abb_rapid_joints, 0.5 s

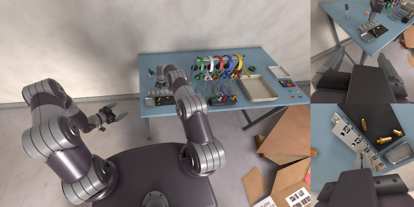R joints -2 72 14 43 0 45 130, 629 -167 61, 10 0 -99, -79 61 -8, 7. L joints 22 40 39 106 -71 -65 -7, 444 137 148, 56 -69 -45, -79 -62 -3, 94. Torso joints 780. Camera 13 -12 842, 53 -10 -84, -18 -98 0
T_ROB_R: MoveAbsJ [-2.2,72.4,13.8,42.6,-0.1,45.4,129.6], vmax, fine, tool0;
T_ROB_R: g_MoveTo 7.4;
T_ROB_L: MoveAbsJ [21.9,39.6,39.3,105.9,-70.6,-64.9,-6.9], vmax, fine, tool0;
T_ROB_L: g_MoveTo 94.0;
Set_torso [780.3];

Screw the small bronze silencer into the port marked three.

T_ROB_R: MoveAbsJ [-2.1,71.9,14.2,43.2,0.1,44.5,148.2], vmax, fine, tool0;
T_ROB_R: g_MoveTo 22.3;
T_ROB_L: MoveAbsJ [21.9,39.6,39.3,105.8,-70.7,-64.9,-6.9], vmax, fine, tool0;
